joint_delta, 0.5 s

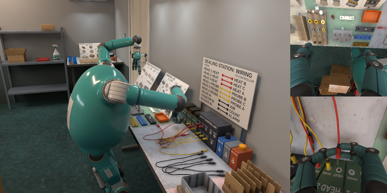R joints 83 25 -70 81 69 -99 -21, 481 -39 40, 3 -21 -98, -3 98 -21, 6, tips 0 -12 129, 12 11 131, -12 11 130. L joints 94 110 -53 124 -59 103 -46, 300 360 337, 0 0 -100, 0 -100 0, 126, tips 0 75 145, 12 -74 147, -12 -74 147. Torso joints 468. Base. Camera -164 -1268 733, 29 89 -34, 95 -31 1

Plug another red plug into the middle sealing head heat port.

R509488501456497505481494t500517489i500486491m500485492 B500500500
